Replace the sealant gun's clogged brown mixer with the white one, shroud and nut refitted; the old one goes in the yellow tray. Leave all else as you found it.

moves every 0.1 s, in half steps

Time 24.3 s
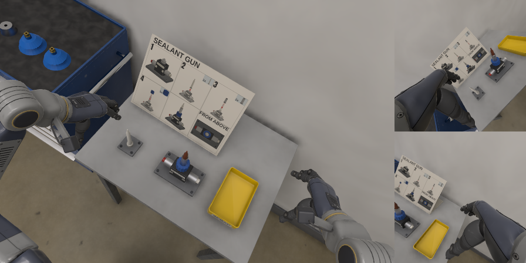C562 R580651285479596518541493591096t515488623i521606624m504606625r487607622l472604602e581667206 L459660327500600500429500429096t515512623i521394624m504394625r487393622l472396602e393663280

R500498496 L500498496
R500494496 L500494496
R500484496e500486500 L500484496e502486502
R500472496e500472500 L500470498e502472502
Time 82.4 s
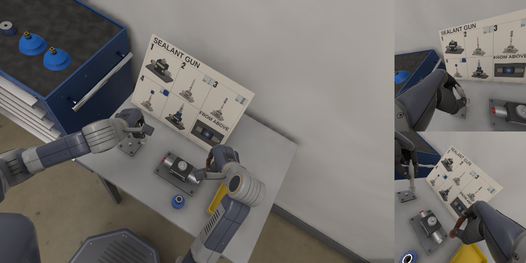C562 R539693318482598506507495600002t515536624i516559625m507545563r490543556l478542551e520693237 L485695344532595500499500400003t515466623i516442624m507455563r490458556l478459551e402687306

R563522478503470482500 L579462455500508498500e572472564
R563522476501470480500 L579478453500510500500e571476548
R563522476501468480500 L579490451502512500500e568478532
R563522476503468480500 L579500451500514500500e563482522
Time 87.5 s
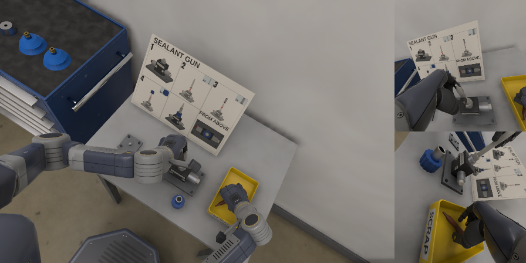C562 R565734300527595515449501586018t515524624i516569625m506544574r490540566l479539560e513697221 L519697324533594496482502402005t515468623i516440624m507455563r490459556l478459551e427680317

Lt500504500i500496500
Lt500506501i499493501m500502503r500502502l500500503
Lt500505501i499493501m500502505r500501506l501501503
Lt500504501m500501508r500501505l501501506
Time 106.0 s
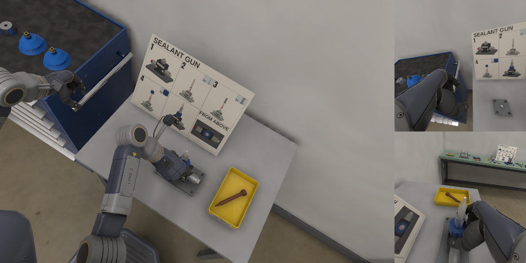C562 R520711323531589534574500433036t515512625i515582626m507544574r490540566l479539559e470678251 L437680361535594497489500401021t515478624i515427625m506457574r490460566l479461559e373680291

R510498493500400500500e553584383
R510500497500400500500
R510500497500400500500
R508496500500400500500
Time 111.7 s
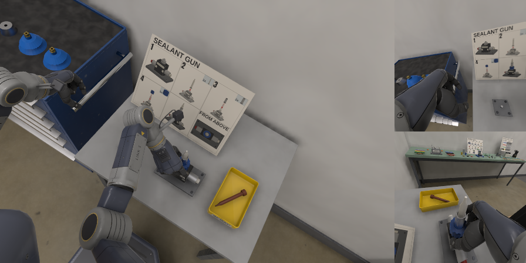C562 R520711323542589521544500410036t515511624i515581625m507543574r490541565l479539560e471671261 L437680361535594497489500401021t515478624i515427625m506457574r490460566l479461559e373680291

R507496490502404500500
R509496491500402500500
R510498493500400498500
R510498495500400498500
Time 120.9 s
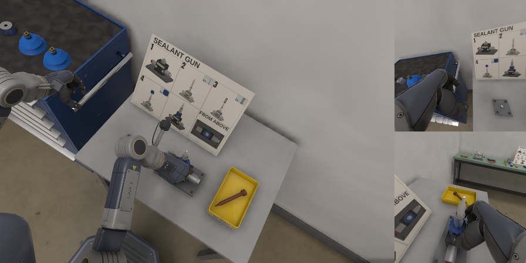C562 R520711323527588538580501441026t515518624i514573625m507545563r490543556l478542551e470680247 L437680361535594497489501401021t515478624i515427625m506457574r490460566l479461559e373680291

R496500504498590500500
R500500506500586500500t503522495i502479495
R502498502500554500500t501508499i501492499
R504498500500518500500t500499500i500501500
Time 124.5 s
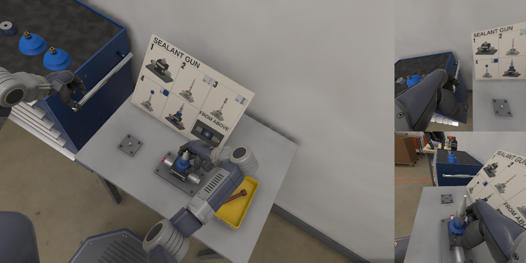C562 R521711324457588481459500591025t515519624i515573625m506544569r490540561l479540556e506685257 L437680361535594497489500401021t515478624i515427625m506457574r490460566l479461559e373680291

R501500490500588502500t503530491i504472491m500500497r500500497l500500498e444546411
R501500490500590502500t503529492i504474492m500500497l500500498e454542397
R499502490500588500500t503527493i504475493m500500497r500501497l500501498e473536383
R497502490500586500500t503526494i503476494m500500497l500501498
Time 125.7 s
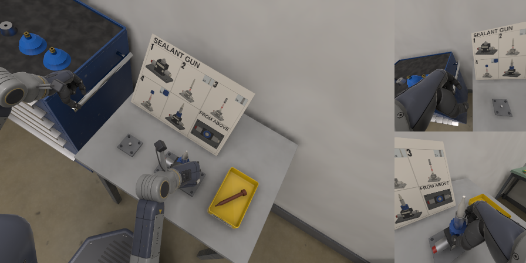C562 R521711323496588548600501507026t514518624i515573625m506545563r490542556l478542551e490695223 L437680361535594497489501401021t515478624i515427625m506457574r490460566l479461559e373680291

R494500498498592500500i503479494e395450589
R494500500498590500500
R494500500498590500500
R494500502498592500500t504525494i503478494
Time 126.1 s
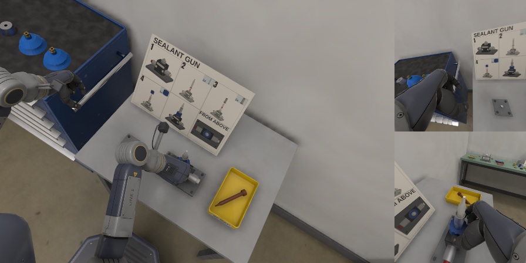C562 R520711323527588539581501442026t515518624i515573625m506545563r490543556l478542551e471683243 L437680361535594497489501401021t515478624i515427625m506457574r490460566l479461559e373680291

R496500504498592500500
R498500504498590502500t503526493i503477493
R500498504500576502500t502516497i502485497
R502498502500540500500t500503500i500498500
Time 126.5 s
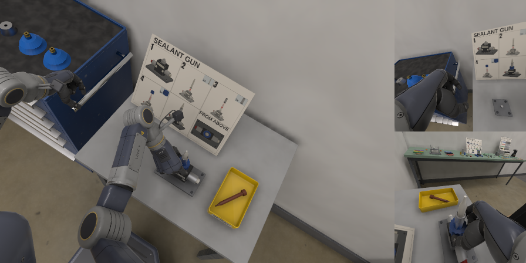C562 R519711323545588514530500404025t514519624i515574625m506545563r490543556l478542551e473666267 L437680361535594497489500401021t515478624i515427625m506457574r490460566l479461559e373680291

Rt500498500i500501500
Rt501497500i500501500
Rt501496500i500503500
Rt501494500i500506500m500500502r500499501l500499501
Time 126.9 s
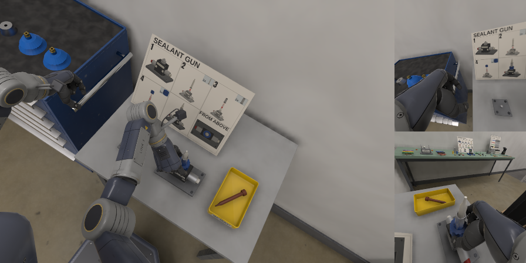C562 R520711323546588512525500403029t514516624i515576625m506545563r490543556l478542551e474665269 L437680361535594497489501401021t515478624i515427625m506457574r490460566l479461559e373680291

Rm500499506r500497503l500500503
Rt501497500m500498507r500498506l500499503
R500498496500494500500m500499507l501498506
R502500494500462502500m500500506r500500503e475532455
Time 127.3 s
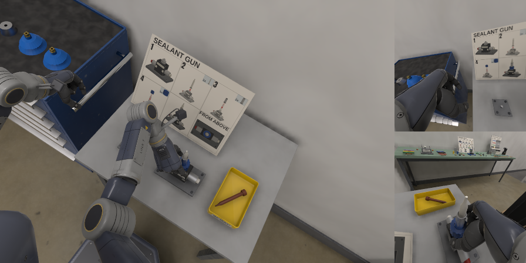C562 R520711323545588513527500404036t515511624i514581625m506543570r490540561l478540555e473665268 L437680361535594497489500401021t515478624i515427625m506457574r490460566l479461559e373680291

R505502492500424502500r500500502l500500503
R507498490500404500500t500501500r500500502l500500502
R505496492500400500500m500500501r500500502
R508498494502400500500r500500502e539576381
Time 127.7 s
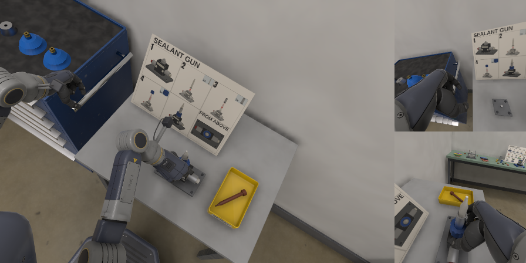C562 R520712323526589537581501441036t515512624i514581625m506544574r490540563l478539559e471682245 L437680361535594497489501401021t515478624i515427625m506457574r490460566l479461559e373680291

R510500497502400500500r500500502l501500501e563566390
R510498499500400498500r500500502e586558402
R508498498500400498500e601546418
R506498498502404500500e596530434
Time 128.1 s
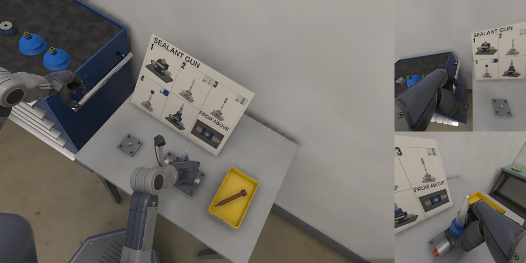C562 R521712324493589546599500514036t515512624i514582625m506543574r490540566l479539559e489695223 L438680361535594497489500401021t515478624i515427625m506457574r490460566l479461559e373680291

R506498500500408502500
R504498500500412502500
R504500500502418502500e521502509
R506500502500420502500e504498540
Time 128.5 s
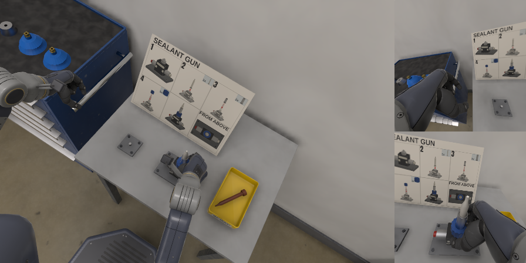C562 R520711324466588532569501573036t515512624i514582625m506543574r490540566l479539560e499697219 L437680361535594497489501401021t515478624i515427625m506457574r490460566l479461559e373680291

R506502502500420500500
R504500504502420502500
R502498506502414502500
R500496506502404500500t500501500i501498500
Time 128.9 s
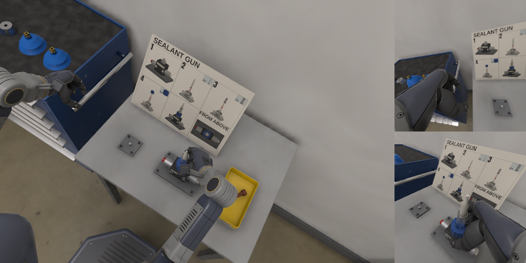C562 R520712324453588505513501599036t515512624i514582625m506543574r490540566l479539560e498694238 L437680361535594497489501401021t515478624i515427625m506457574r490460566l479461559e373680291

R500496506502400500500t500510500i501490500
R502496504502402500500t500512500i501488500
R502496500502432500500t500511500i500488500
R502496498502472498500t499503499i500498499
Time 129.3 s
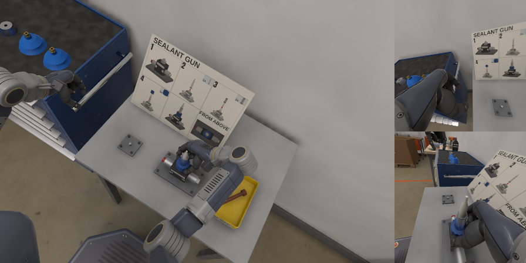C562 R520711324458588476449499586026t517517625i515574626m506543574r490540566l479539560e509684259 L438680361535594497489500401021t515478624i515427625m506457574r490460566l479461559e373680291

R502498496500496498500t499515497i501486497m500500498r500501498l500500498
R502500496500504500500t500526493i503475492m500500497r500500497
R502500498500528500500t501529492i504471491m500500497l501500497e477512483
R504500496500562500500t502531491i505468489m500500497r500500497
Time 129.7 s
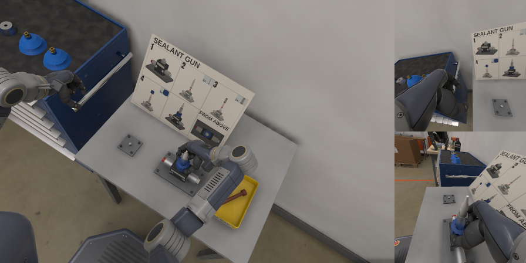C562 R520711324459588476449500586024t516519624i515573625m506543572r490540564l479539558e507685258 L437680361535594497489501401021t515478624i515427625m506457574r490460566l479461559e373680291

R504500494500580498500t502532491m500500497r500500497l501500498
R502500492500584500500m500500497l500500498
R500500492500582500500m500500497r500500497l500500498
R500500492500582500500
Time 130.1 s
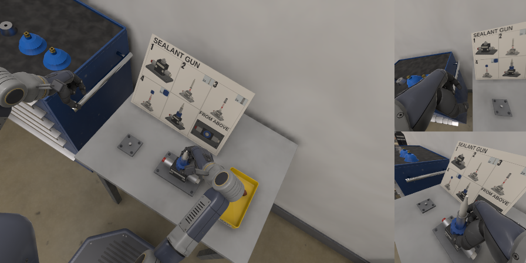C562 R520711324453588505514501599024t515520624i520573626m506544568r491540560l479539555e498694238 L437680361535594497489500401021t515478624i515427625m506457574r490460566l479461559e373680291

R500500492500580500500t505531491m500500497r499500497l500501498
R500500492502576500500
R498500494502576500500m500500497r500501498l500501498
R496498494502576500500
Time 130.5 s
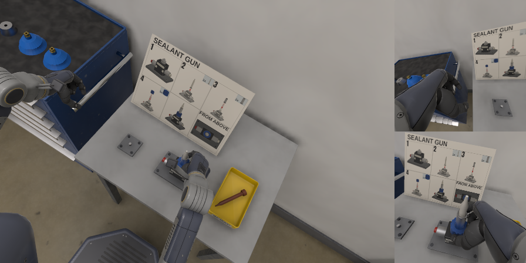C562 R521712324463589528561501579024t516520624i520573626m506544565r490540558l479540553e501697219 L437680361535594497489500401021t515478624i515427625m506457574r490460566l479461559e373680291

R496498494502576500500e493500490
R496498496500578500500t505531490m500501499r499501499l500501499
R496498496500582500500
R496498496500584500500
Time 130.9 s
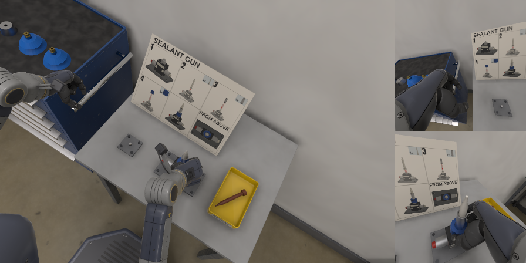C562 R521712324484588544595501532024t516519624i520573626m506544563r490541557l478541552e496697221 L438680361535594497489500401021t515478624i515427625m506457574r490460566l479461559e373680291

R496498498500572500500t506531491r500502499
R498496498500540498500
hold
hold
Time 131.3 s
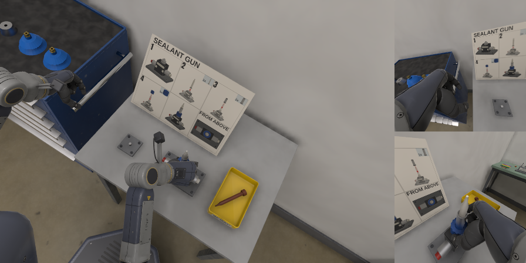C562 R520712324504588547600500491024t516520624i520573626m506544563r490543556l478542551e487694228 L437680361535594497489500401021t515478624i515427625m506457574r490460566l479461559e373680291

Rt507531491
R502496498500506500500
R500496498500518500500
R500496498500530500500
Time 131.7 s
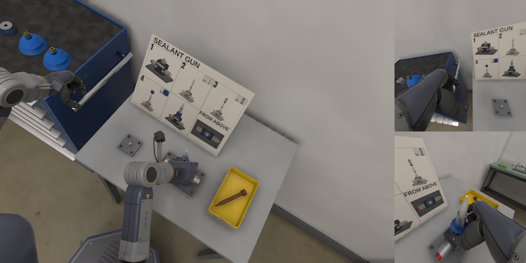C562 R520712323506588546599500485024t517519624i520572626m506544563r490543556l478542551e486693229 L437680361535594497489501401021t515478624i515427625m506457574r490460566l479461559e373680291

R500496498500534500500
R498496498500534500500
R500496498500534500500t507532490i500469489
R500496498500534500500
